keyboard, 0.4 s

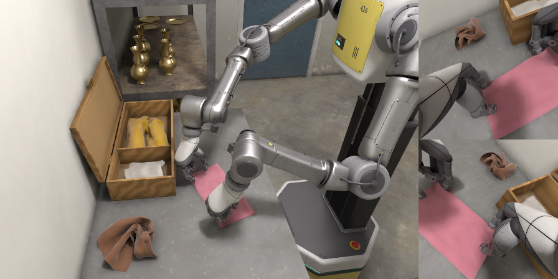R -38 716 735, 39 92 10, -71 37 -60, 21, tips 14 25 134, 16 76 136, 7 47 80, -11 43 72. L 48 715 577, 27 92 27, 85 -37 38, 22, tips 14 -25 134, 15 -79 136, 7 -47 80, -11 -44 71. Base. Camera 742, 0 61 79, 100 0 0

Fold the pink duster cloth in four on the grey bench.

R> a13 r3 s7 k4 j4 z6 ring 0 0 -1 L> a13 r4 s7 k3 j6 z2 index 1 3 0
